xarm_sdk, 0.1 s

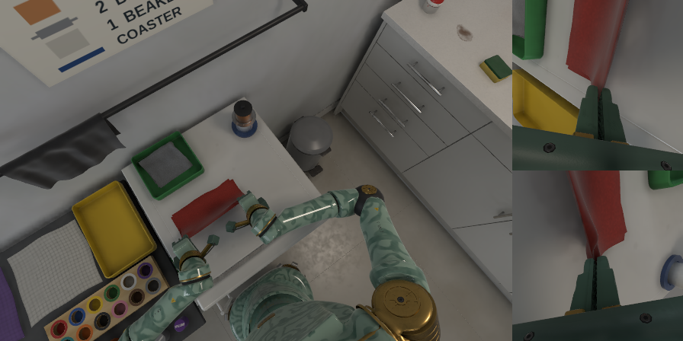R 475 -146 910, 60 -1 -80, 80 0 60, 2. L 474 76 911, 60 0 -80, -80 0 -60, 3. Base. Camera 307 -72 1795, 25 -18 -95, -58 -82 0
right.set_servo_cartesian([475.1, -146.1, 910.4, 142.8, 0.4, 89.4])
right.set_gripper_position(16)
left.set_servo_cartesian([474.0, 76.1, 910.6, -142.8, -0.2, -90.1])
left.set_gripper_position(19)
base.move(0.0, 0.0, 0.0)

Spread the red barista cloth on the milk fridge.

right.set_servo_cartesian([455.5, -146.3, 892.4, 139.7, 0.6, 89.4])
right.set_gripper_position(0)
left.set_servo_cartesian([454.0, 76.0, 892.2, -140.0, -0.4, -90.2])
left.set_gripper_position(28)
base.move(0.0, 0.1, 0.0)
